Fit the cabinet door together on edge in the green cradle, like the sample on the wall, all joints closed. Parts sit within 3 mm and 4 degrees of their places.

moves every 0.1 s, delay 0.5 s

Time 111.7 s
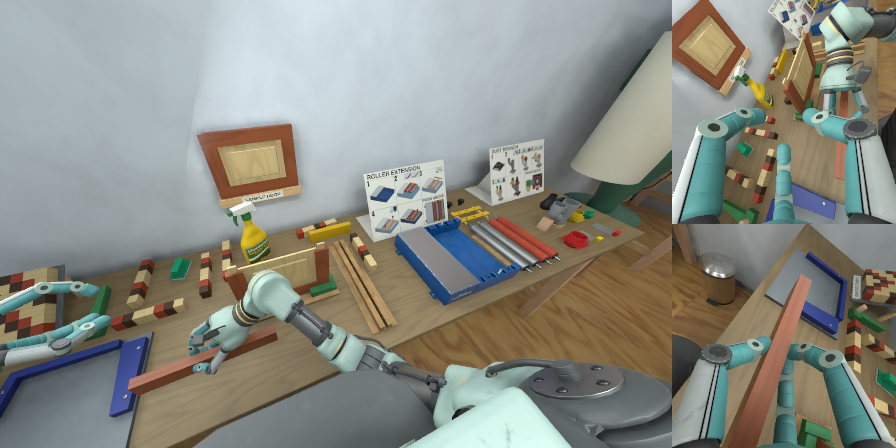C540 R422638299427560467459500591010t500476646i506506644m496506645e521633289 L397590298550547573583500444050t500533647i528484647m472483647e362552186 E479540

R507483519
R513471533500500499500
R518463544
R524457552500501499500e508470549
R527453555500501499500e511466549
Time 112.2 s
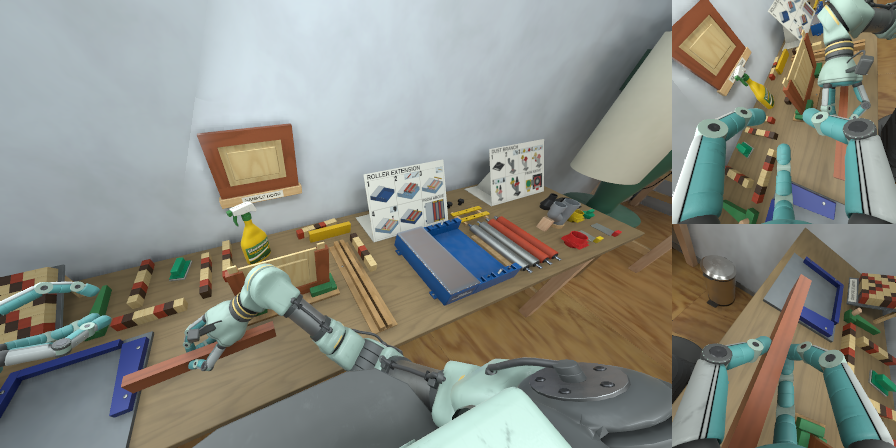C540 R422635299427560467459500591010t500476646i506506644m496506645e521632290 L397590298550547573583500444050t500533647i528484647m472483647e362552186 E479540

R530453556500501499500e513464548
R531453557500501499500e515461548
R532456558e517459545
R533458559499501499500e517458542
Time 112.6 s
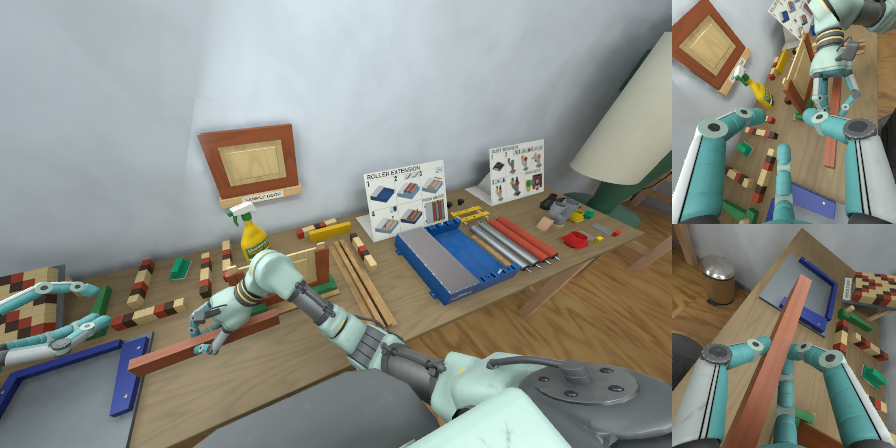C540 R425629307427560467459501591010t500476646i506506644m496506645e522628298 L397590298550547573583500444050t500533647i528484647m472483647e362552186 E479540

R535463561499501498500e517457538
R536470563499502498500e515460533
R534484561500502498500
R530497556500502498500
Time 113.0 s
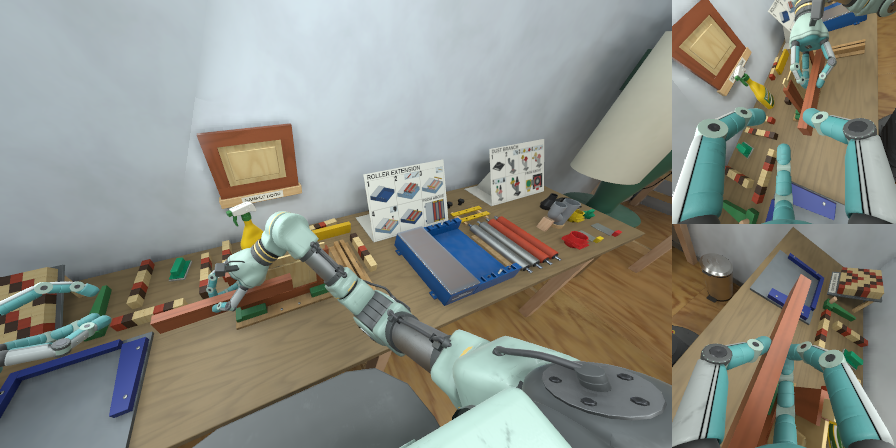C540 R433616324428561468460501592010t500476646i506506644m496506645e527618313 L397590298550547573583500444050t500533647i528484647m472483647e362552185 E479540

R523508544
R517512532
R511511518500501499500
hold
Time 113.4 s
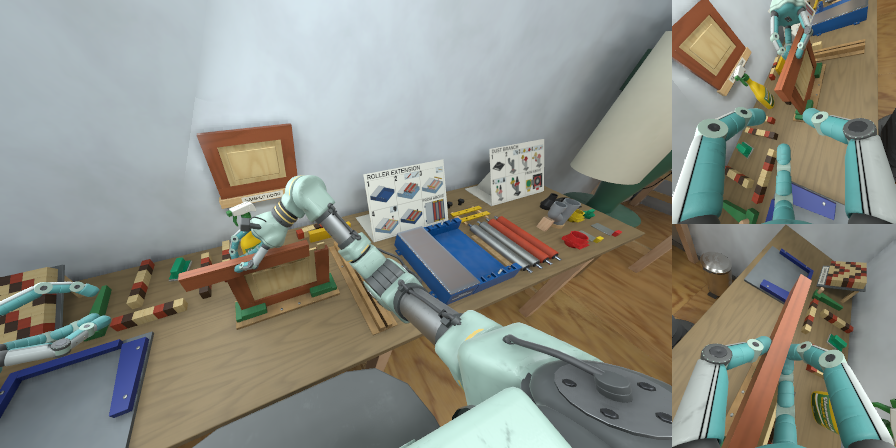C540 R443604343428562468461503592010t500476646i506506644m496506645e532605325 L397590298550547573583500444050t500533647i528484647m472483647e362552185 E479540

hold
R502499500
hold
hold
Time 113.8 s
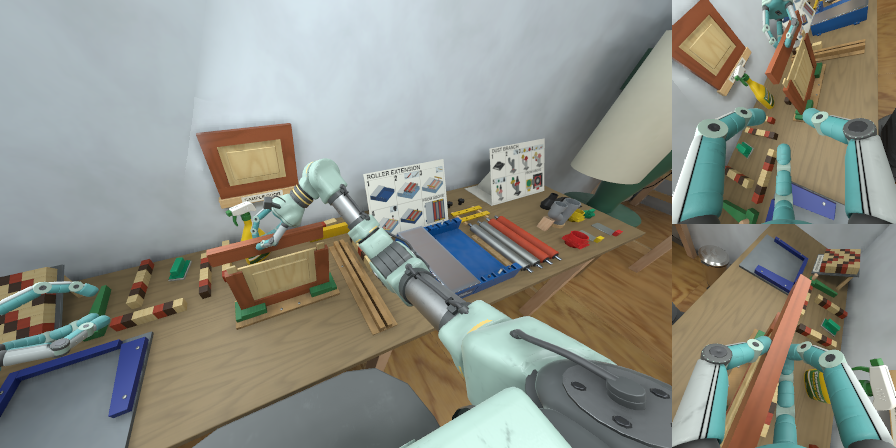C540 R451605359429563469463504593010t500476646i506506644m496506645e535598330 L396589298549547573583500444050t500533647i528484647m472483647e362552185 E479540

hold
hold
hold
R502498498
R503499496
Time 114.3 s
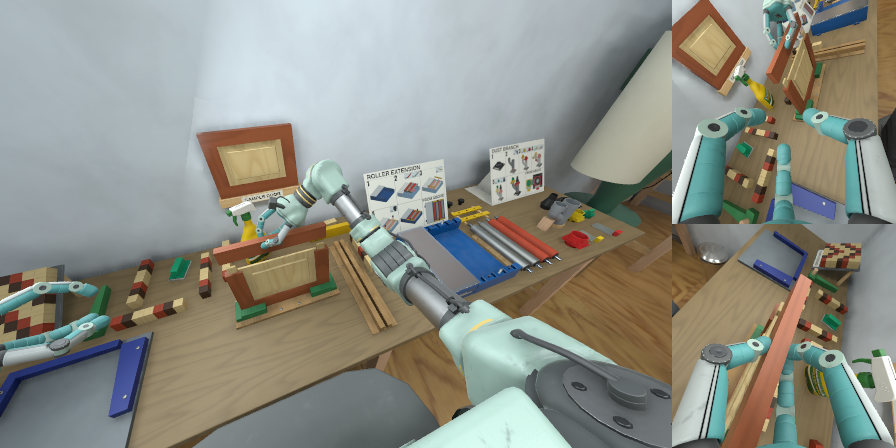C540 R451607361429563469463504593010t500476646i506506644m496506645e535598330 L396589298549547573583500444050t500533647i528484647m472483647e362552185 E479540

R504500494
R505501493500500501500
R505502493
R505503493
R505504495
R504504496
R503506498
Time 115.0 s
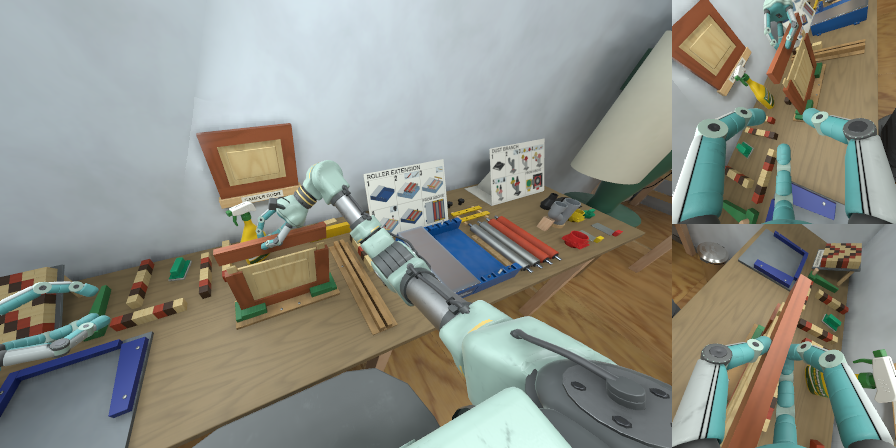C540 R452607360429563469463504593010t500476646i506506644m496506645e536599329 L397589298550547573583500444050t500533647i528484647m472483647e362552185 E479540

R502506498
R501506499
R501506499
R501506499
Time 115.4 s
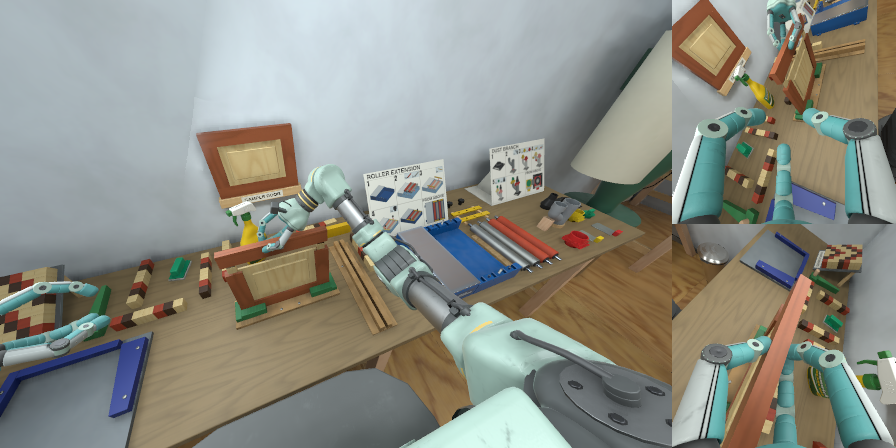C540 R453609358429563469463504593010t500476646i506506644m496506645e538601328 L396589298549547573583500444050t500533647i528484647m472483647e362552185 E479540

R502507499
R502506499
R502506499
R502506499
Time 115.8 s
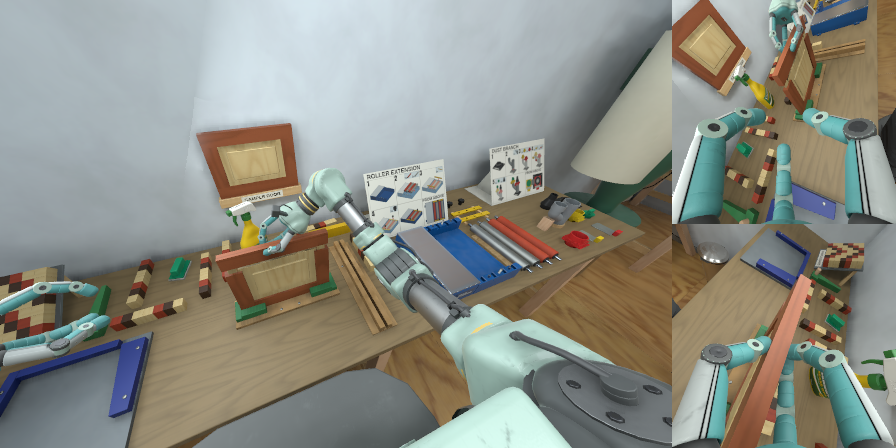C540 R453611358429563469463504593010t500476646i506506644m496506645e538602328 L396589298549547573583500444050t500533647i528484647m472483647e362552185 E479540

R502507499e494504496
R501507499
R501506499
R501506499
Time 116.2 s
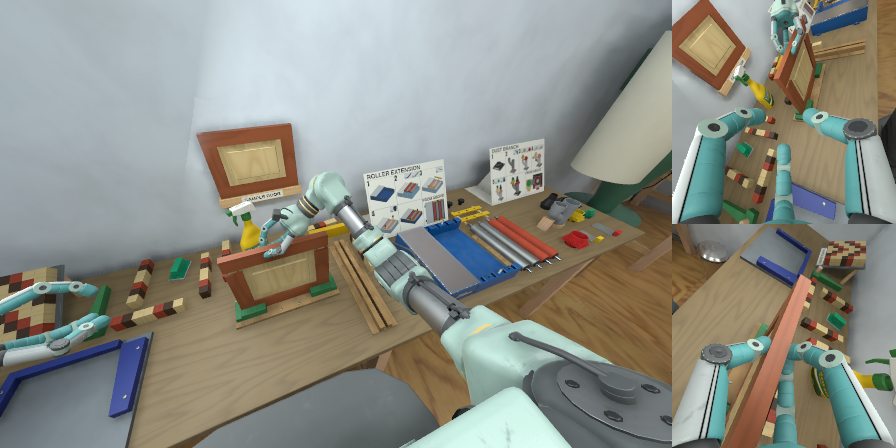C540 R453613358429563469463504593010t500476646i506506644m496506645e538603327 L396589298550547573583500444050t500533647i528484647m472483647e362552185 E479540

R502506499
R502507499m526482476
R501498499500500500500
R501498500
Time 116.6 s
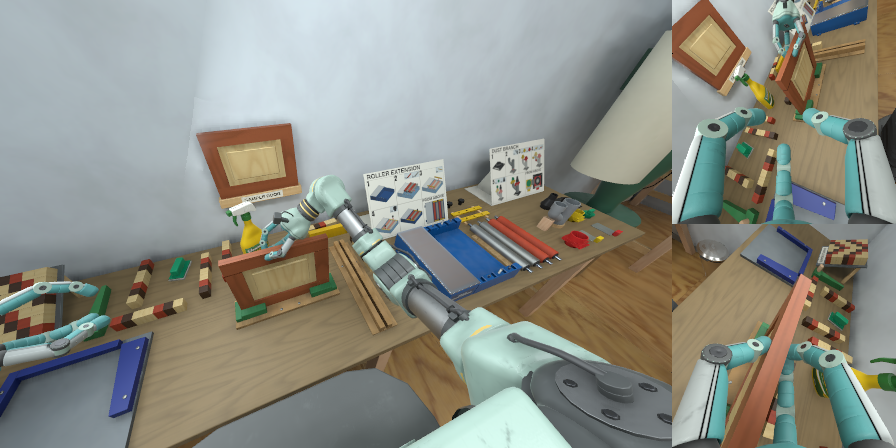C540 R453616358428563469463504593010t500476646i506506644m496506645e537605326 L396589298549547573583500444050t500533647i528484647m472483647e362552185 E479540

R501498500t500526487
hold
hold
hold
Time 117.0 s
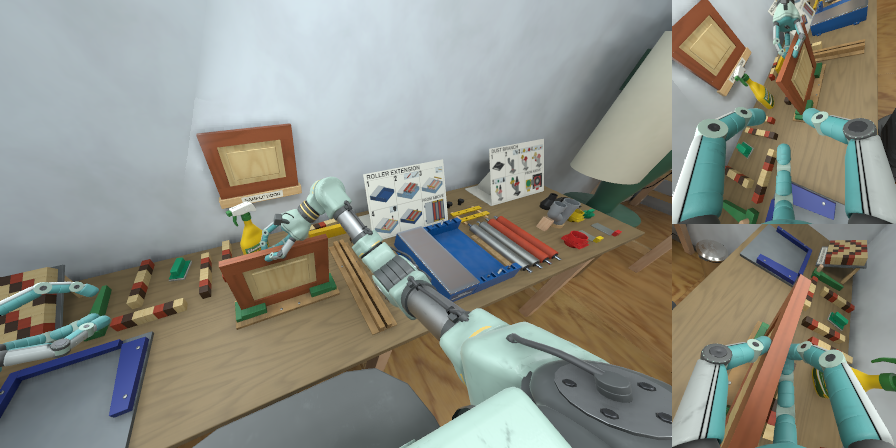C540 R453617359428562469463503593010t500476646i506506644m496506644e536606326 L396590298549547573583500444050t500533647i528484647m472483647e361552185 E479540

Rt500520491i480487485m520486483
Rt500507497i493495495m508495495
Rt500499500i501500500m499500500
Rt500498500i502501500m499501500
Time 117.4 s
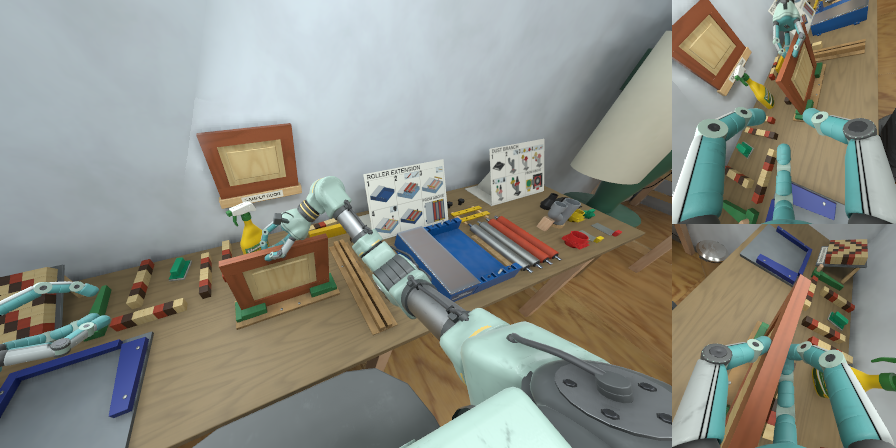C540 R453616358428562469463504593010t500476646i506506644m496506645e537605326 L396590298550547573583500444050t500533647i528484647m472483647e362552185 E479540

Rt500498500i502501500m498501500
Rt500497500i503502500m497502500
Rt500488500i516509501m481509501
Rt500480500i524513502m473513501
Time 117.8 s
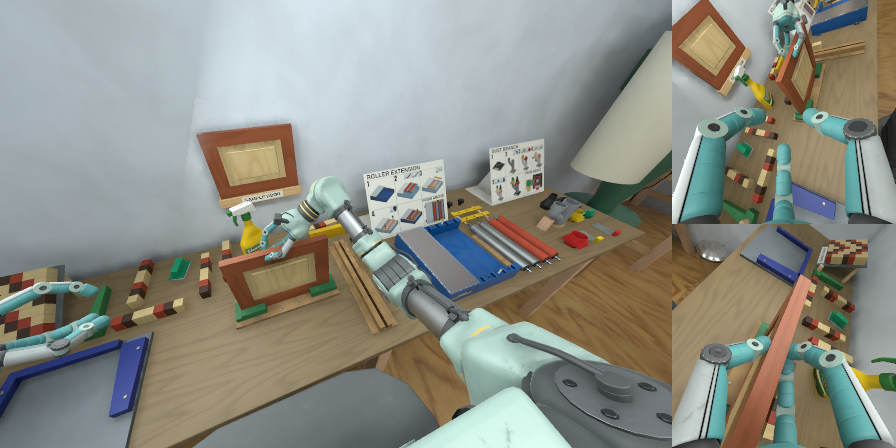C540 R453616358428563469463504593012t500475646i507506644m495506645e537606326 L396590298549547573583500444050t500533647i528484647m472483647e362552185 E479540

Rt500475500i529515502m469515501
Rt500475500i528515501m472515500
Rt500475500i526514500m474514500
Rt500474500i525514500m475514500
Rt500485501i522512500m479511501
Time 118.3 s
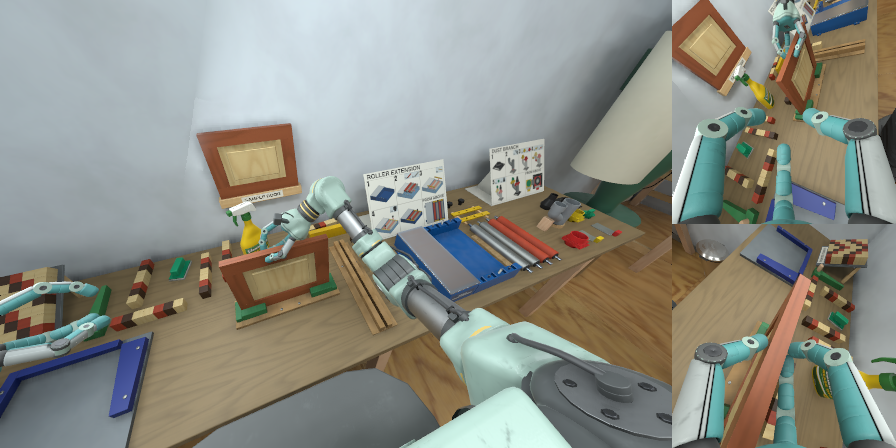C540 R453616358428563469463504593026t500468646i513509645m489510646e537606326 L396590298550547573583500444050t500533647i528484647m472483647e362552185 E479540

Rt500493500i516509499m484509499
Rt500496499
hold
Rt500499500
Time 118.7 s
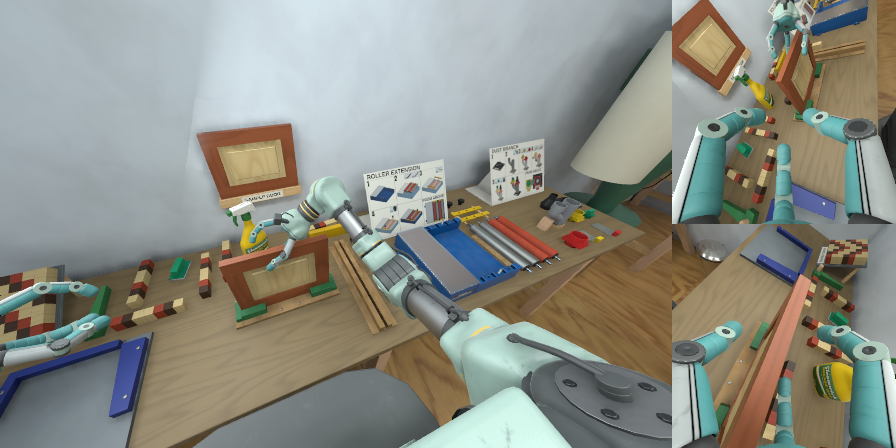C540 R453616358428563469463504593100t500436647i547528647m453528647e537606326 L396590298550547573583500444050t500533647i528484647m472483647e362552185 E479540

hold
R502498499t500501500
R505492500
R509484502
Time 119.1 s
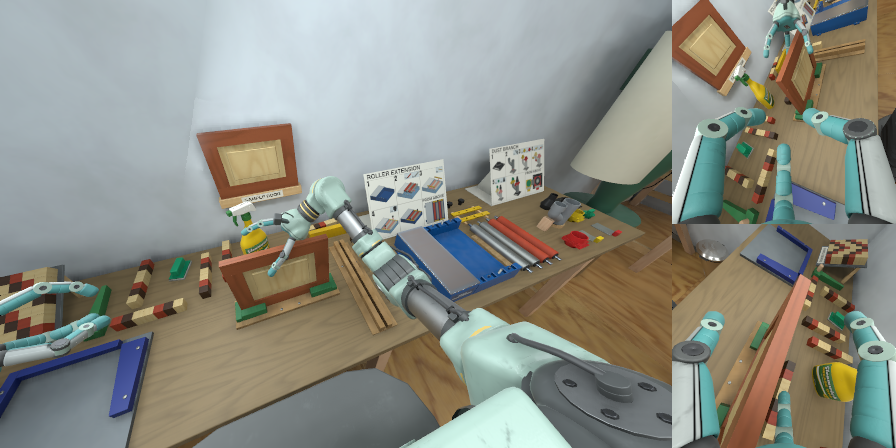C540 R453616358428563469463504593142t500419647i570541647m430541647e537606326 L396590298549547573583500444050t500533647i528484647m472483647e362552185 E479540

R513471505
R516459505
R523451500e517476516
R530446491e525478515
R537447482
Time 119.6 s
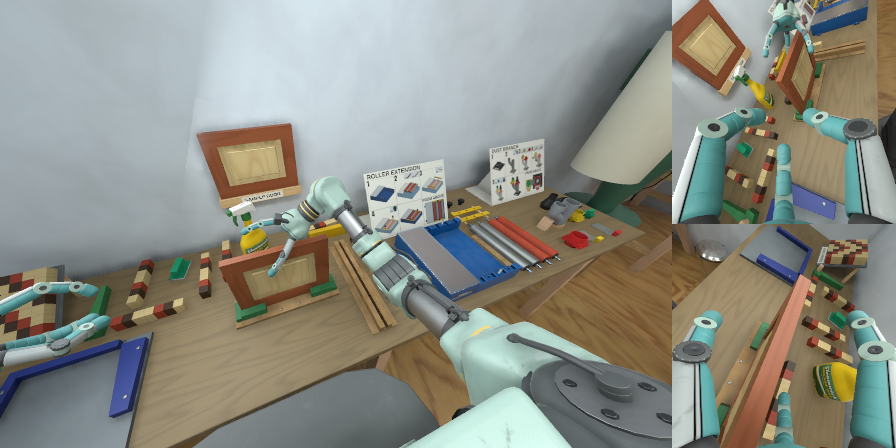C540 R453616358428563469463504593142t500418647i571541647m429541647e537605326 L396590298550547573583500444050t500533647i528484647m472483647e362552185 E479540

R540450475
R539456471
R536461471
R530470475
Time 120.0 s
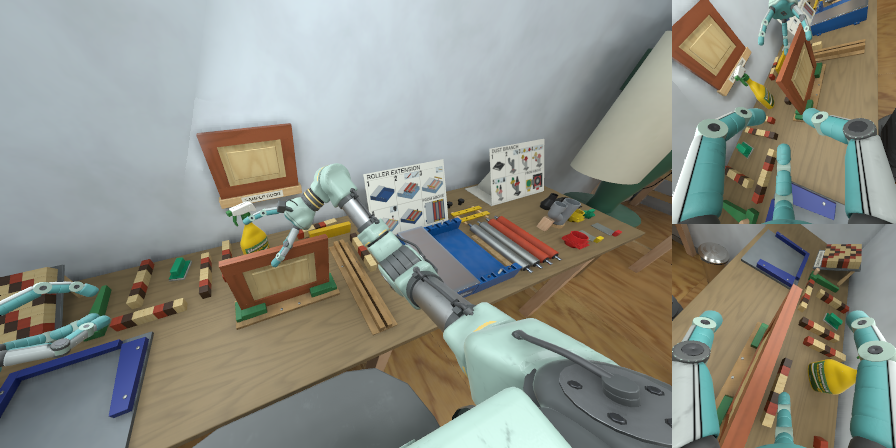C540 R457606360428563469463503593142t500418647i571541647m429541647e541600330 L396590298550547573583500444050t500533647i528484647m472483647e362552185 E479540

R522478481e520491502
R514486488e510495501
hold
hold
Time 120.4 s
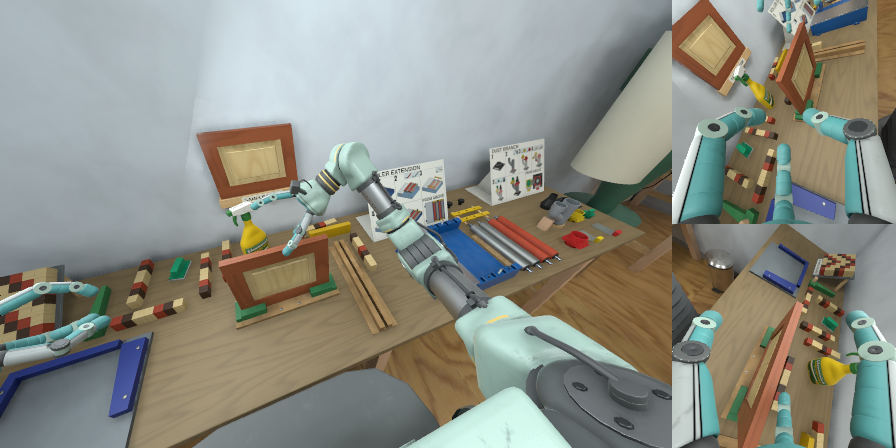C540 R468591354428563470464503593142t500418647i571541647m429541647e553595333 L396590298550547573583500444050t500533647i528484647m472483647e362552185 E479540

hold
hold
hold
hold
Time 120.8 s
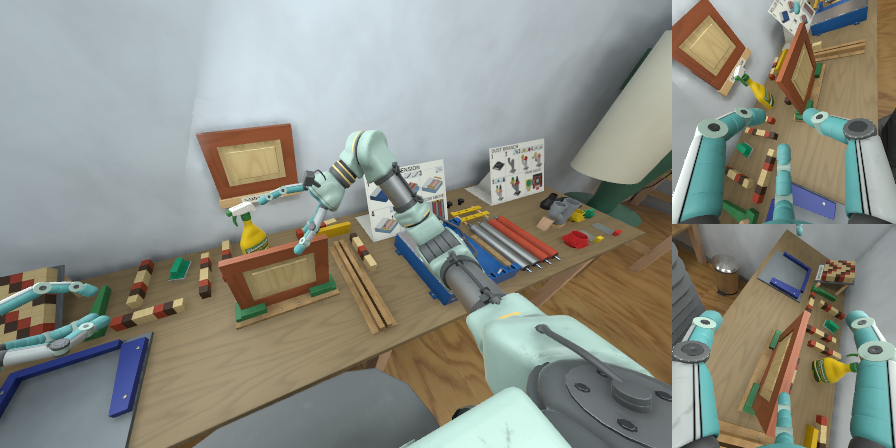C540 R475583347428563470464503593142t500418647i571541647m429541647e561591334 L396589298549547573583500444050t500533647i528484647m472483647e361552185 E479540

hold
hold
hold
hold
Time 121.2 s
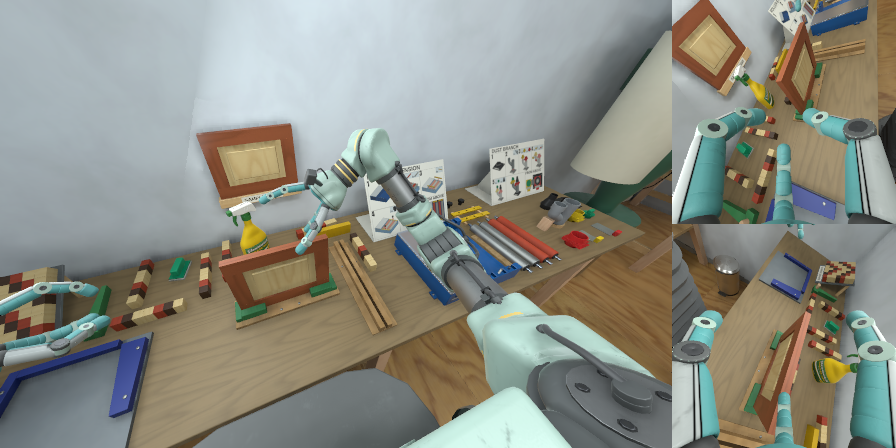C540 R476582347428563469463504593142t500418647i571541647m429541647e562591334 L396590298550547573583500444050t500533647i528484647m472483647e361552185 E479540

hold
hold
hold
hold
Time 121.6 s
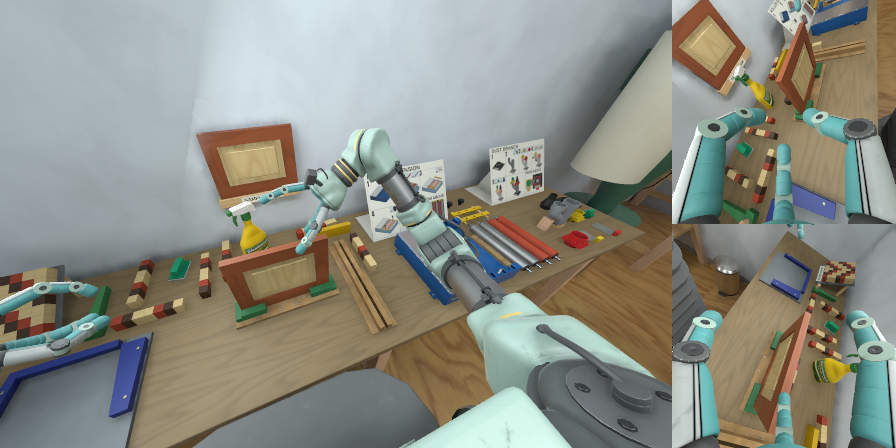C540 R476582347428563469463504593142t500418647i571541647m429541647e561591334 L396590298549547573583500444050t500533647i528484647m472483647e361552185 E479540

done
